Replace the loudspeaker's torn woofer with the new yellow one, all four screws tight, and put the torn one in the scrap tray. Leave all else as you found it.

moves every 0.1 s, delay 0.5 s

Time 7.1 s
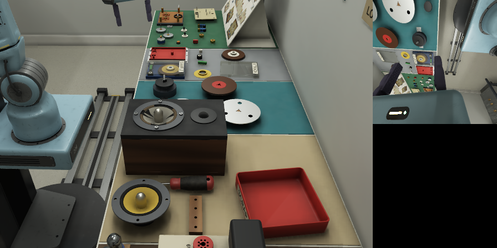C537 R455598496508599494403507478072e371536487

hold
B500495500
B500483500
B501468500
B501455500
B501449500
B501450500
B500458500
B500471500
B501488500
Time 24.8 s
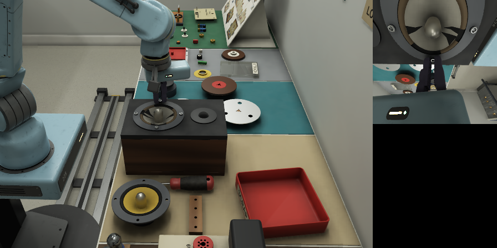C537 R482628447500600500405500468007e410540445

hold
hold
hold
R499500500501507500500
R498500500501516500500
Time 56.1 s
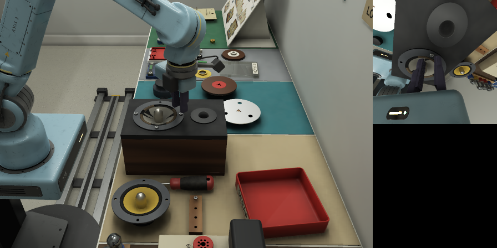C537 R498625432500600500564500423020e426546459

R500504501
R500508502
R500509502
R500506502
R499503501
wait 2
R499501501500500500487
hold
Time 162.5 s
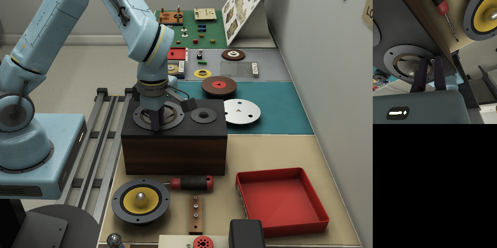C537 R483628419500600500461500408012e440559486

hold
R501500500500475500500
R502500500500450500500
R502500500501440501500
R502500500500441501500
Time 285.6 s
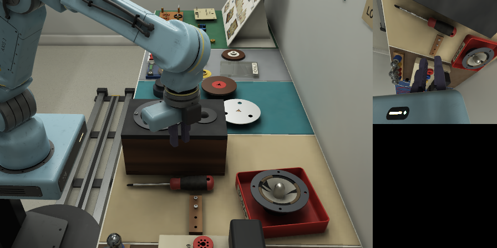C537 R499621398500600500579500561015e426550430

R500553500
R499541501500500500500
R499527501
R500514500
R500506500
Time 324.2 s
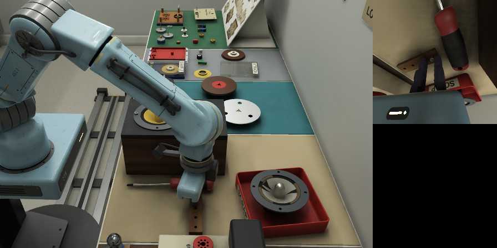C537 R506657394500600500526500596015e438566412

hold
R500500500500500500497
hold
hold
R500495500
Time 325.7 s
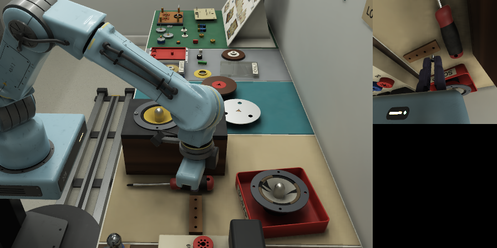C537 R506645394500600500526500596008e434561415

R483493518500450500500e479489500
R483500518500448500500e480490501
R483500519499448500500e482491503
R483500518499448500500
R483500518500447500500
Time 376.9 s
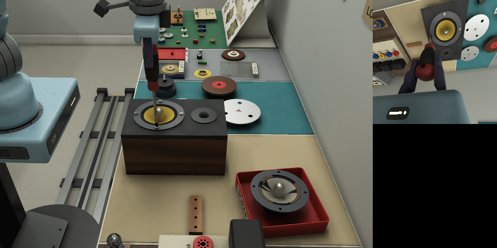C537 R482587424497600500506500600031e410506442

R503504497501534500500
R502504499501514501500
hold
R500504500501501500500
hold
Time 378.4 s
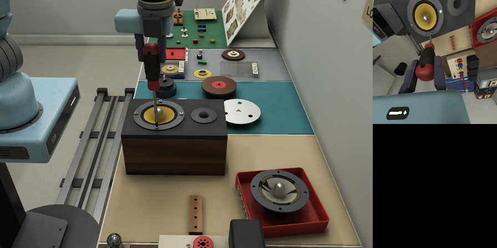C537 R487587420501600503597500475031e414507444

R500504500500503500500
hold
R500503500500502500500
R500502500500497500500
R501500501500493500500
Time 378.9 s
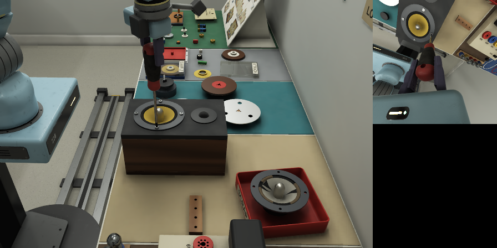C537 R486587418503600502563500422031e414507445

R501495501500491500500
R501489501500490500500
R501484505500479499500
R501483510499465499500
R500488515498455500500
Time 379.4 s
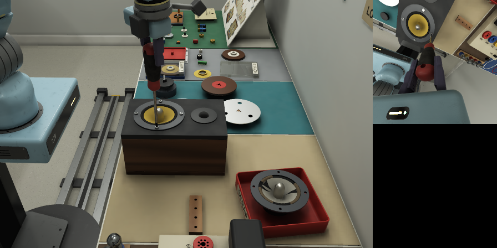C537 R486587418503600502564500423031e414507445

R499496518498450500500
R498500520498447499500
R496500519498447499500
R494499518498447500500
R494500517498447500500
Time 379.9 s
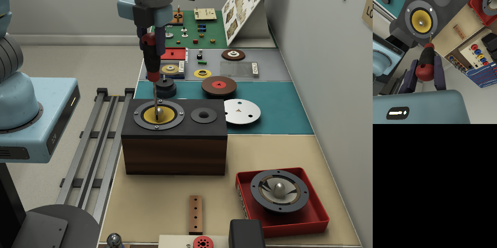C537 R487581421503600503587499450031e412506446

R494500515498447500500
R493500513498446500500
R493500511498447500500
R493500510498447500500
R495500509498448500500
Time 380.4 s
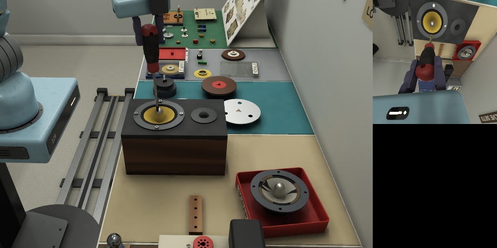C537 R485580430502600501590498543031e408505448

R495500507498448500500
R496500505498447501500
R498500504498446501500
R500500504498447501500
R501499504498447501500
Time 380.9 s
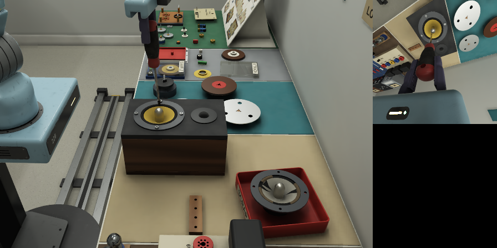C537 R482580437501600500513500599031e404504449

R502499504499447501500e501501495
R504500505499447501500
R506500504498448501500
R507501506498451501500
R506506505499465501500
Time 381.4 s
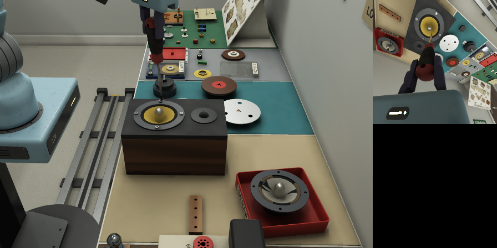C537 R480580440501600498424502565031e403503450

R503510502500482501500
R500508501500493500500
hold
hold
hold
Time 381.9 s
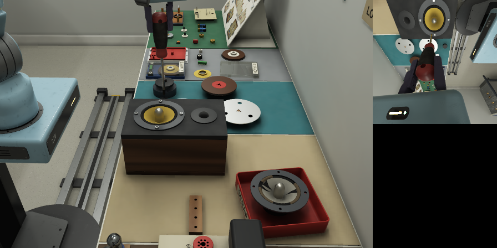C537 R483580443501600496403500474031e404504448

hold
hold
hold
R497502501
R494504502
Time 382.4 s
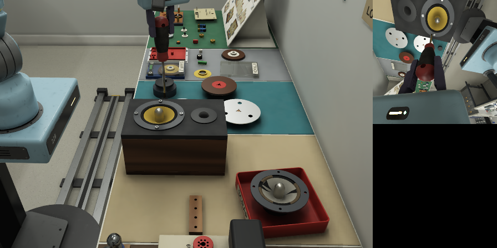C537 R483583444502600496409500458031e406504447

R493506502
R495507502
R497508501
R499507501501503500500
R498507503501520501500
R498507506501539501500
R498507507501548501500
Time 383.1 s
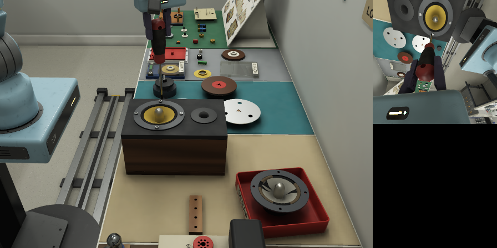C537 R481585444502600496409500458031e405504448

R499507507501550501500
R500507508502551501500
R501507508502550501500
R502507507502550501500
R504507507502550501500
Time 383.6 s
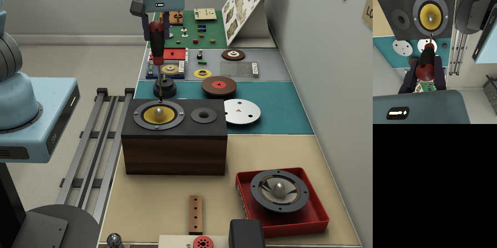C537 R480586446501600496400501495031e404504449

R505507506502550501500
R505507505502551501500
R506507504502551501500
R507508503502552501500
R507508501502553501500
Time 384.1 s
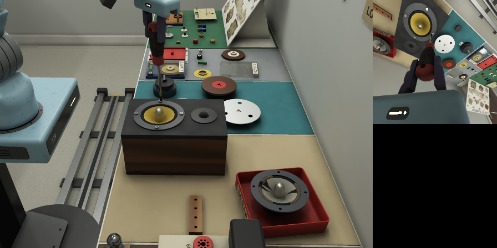C537 R480586449498600497436502577031e406504450

R507508500503553500500
R507508499503553500500
R507508498502552500500
R506508498502541500500
R503508499503521500500e504501495
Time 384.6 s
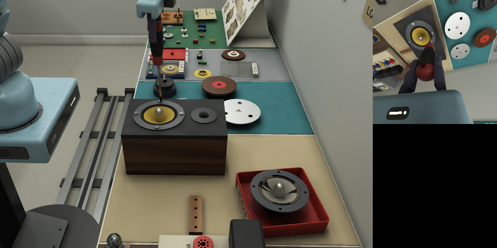C537 R483586451497600499525502597031e409505452

hold
hold
hold
R502507499502522499500
R503506496502544499500
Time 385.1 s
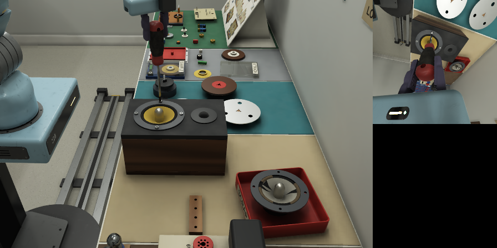C537 R486586450498600501589501546031e412505453

R503506495502551499500
R503506494502553499500
R501506494502553499500
R500506494502552499500
R499506495502543499500
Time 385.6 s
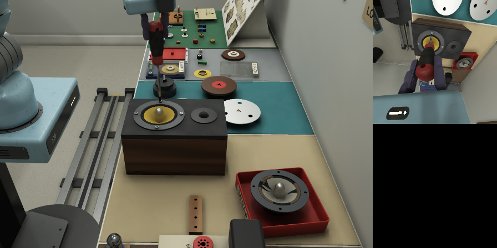C537 R487586449499600502597500523031e412505452

R499506498502525499500
hold
R501506502501501499500
hold
R500506501501508499500
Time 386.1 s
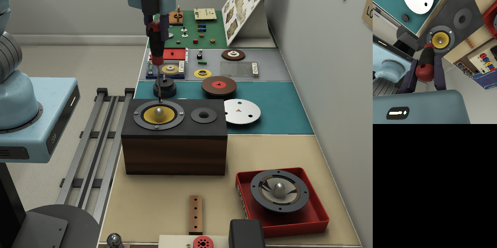C537 R487586445502600501576500435031e411505454

R498506498501527499500
R497506497502543499500
R496506497501550499500
R495506499501551499500
R496506499501539498500
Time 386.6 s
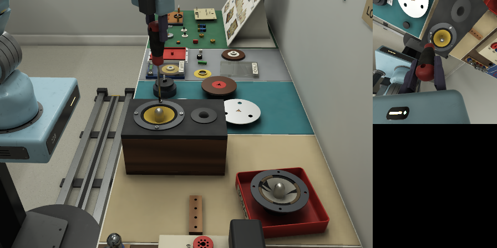C537 R487586445502600501566499424031e411505454

R498506500501522498500
R500506501500511499500
R501506501500508499500
R501506501500507499500
R500506501501507498500
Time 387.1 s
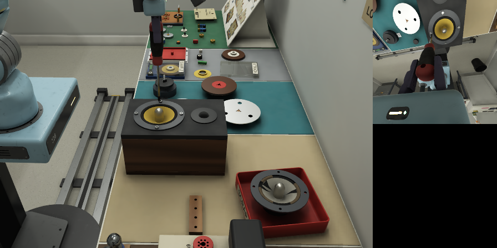C537 R484586443502600499493499400031e409504456

R500506501500507498500
R501506501500507499500
R501506501501508499500e502501505
R500507500501508499500e502501510
R500507501500507499500e503501514
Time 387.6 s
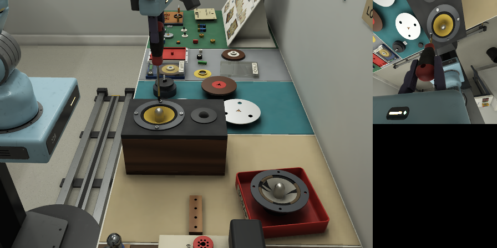C537 R483586443502600499474499404031e408504456

R501506501500507499500e504502517
R501506501500507499500e504502518
R500506501500507499500e504502518
R500506501500508499500e504503517
R500506501500508499500e504503517
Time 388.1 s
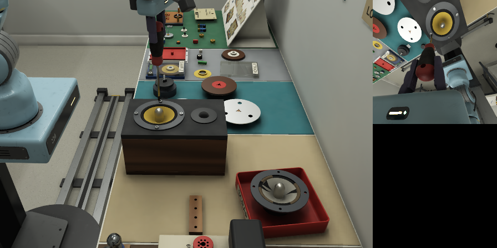C537 R482586443502600499461500408031e408504458

R501506501499505499500e503503513
R501506501e502502507
R501506501500501499500
R501506500
hold
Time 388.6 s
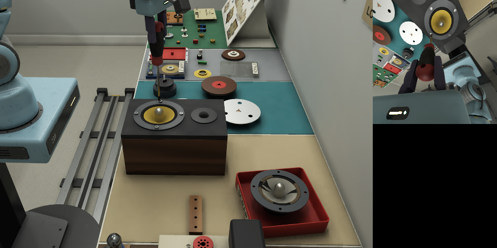C537 R482586443502600499449500414031e409505467

R501506501500504499500e504502510
R500506501500511499500e507506525
R499506502499516499500e510510534
R500506502499511499500e507508526
hold
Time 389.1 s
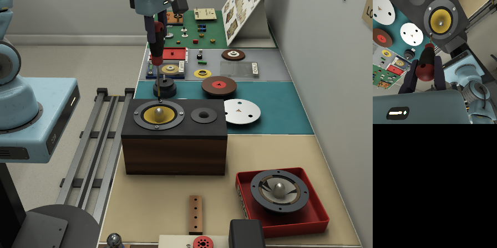C537 R482586443502600498446500416031e410506470

hold
R501503500499496499500e501502504
R501500500499492499500e501502506
R501495499499491500500
R501490499500489500500e498499501
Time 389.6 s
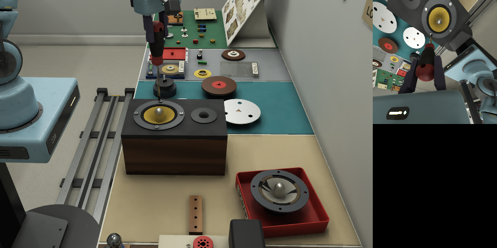C537 R481586443502600498432500427031e412508480

R503486499500477500500e497498495
R506486501499463501500
R508491502499453501500
R509496503499447501500
R508500505498446501500
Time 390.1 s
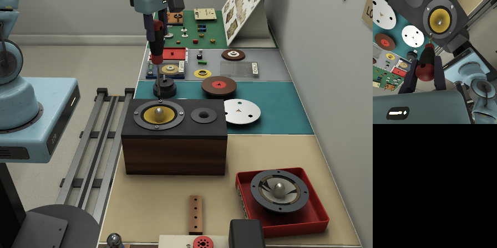C537 R482585443502600497441499419031e412509482

R507500507498445502500
R505500508498445502500
R504500509498445502500
R502500509499445501500
R501501509499445501500
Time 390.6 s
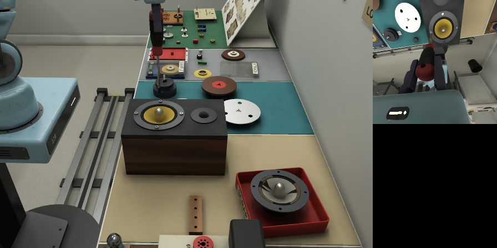C537 R485580444503600498515498401031e411507475

R499501508498445502500
R497500507498445502500
R495500506498444502500
R494500505498445501500
R493501504498446502500
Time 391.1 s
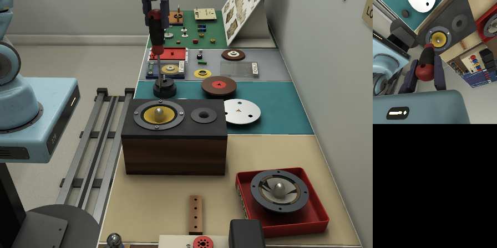C537 R487580449503600498593496462031e410506469

R493500502498447502500
R493500499499449501500
R493500498499449501500
R494500497498450502500
R495499496498450502500
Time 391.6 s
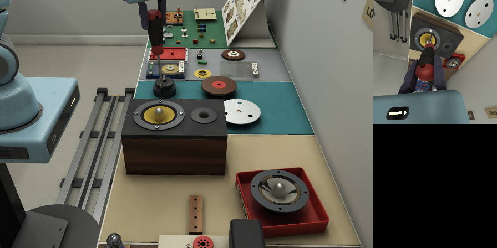C537 R485580452503600498580499560031e408505465

R496500495498451501500
R497500493498451501500
R498500493499451502500
R499500493499453502500
R500500493499453501500
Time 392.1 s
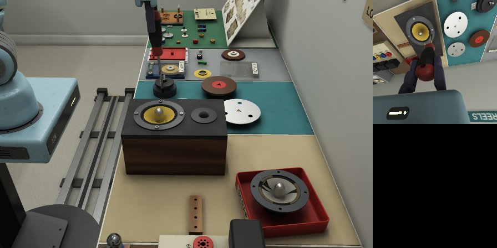C537 R482580451502600498497502600031e404503462

R501499492499453501500
R503499492499453501500
R505500493499453502500
R506500494498451502500
R506502495499457501500
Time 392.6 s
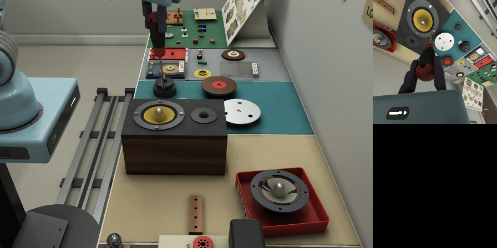C537 R480580448501600497420503560031e403503459

R503507497500472501500
R502510498500487500500
R501507500500495500500
hold
hold
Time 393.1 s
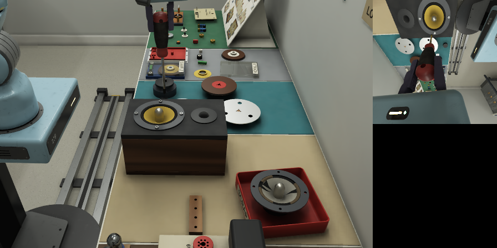C537 R483580444501600497403500476031e405504458

hold
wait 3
R496501502
R493503503499500500500
R492505503
R494507503
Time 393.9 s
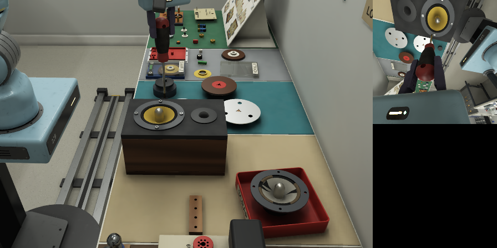C537 R483583443501600497409500458031e407504457

R497507502500500499500
R499507501500503499500
R499504502500520500500
R498505505500538500500
R498505506500547500500
R499505507500549500500e504501508
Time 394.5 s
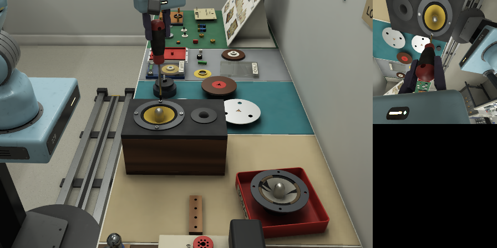C537 R481586445501600496409500458031e405504458

R500504507500550500500
R501504507500551500500
R502504505501540500500
R502504502501520501500
R501504501500506501500
